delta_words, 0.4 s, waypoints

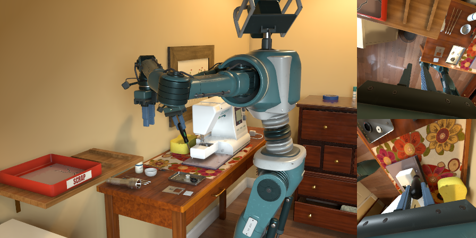R 6 432 1813, 32 95 2, -77 25 59, 25. L -112 287 1286, 0 100 1, 48 0 88, 24. Base. Camera 1382, 0 21 98, 100 2 0

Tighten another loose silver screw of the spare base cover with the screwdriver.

R right 1 up 1 tipnear 17 ccw 49 tipright 1 close 25 L right 0 open 1 B500500500
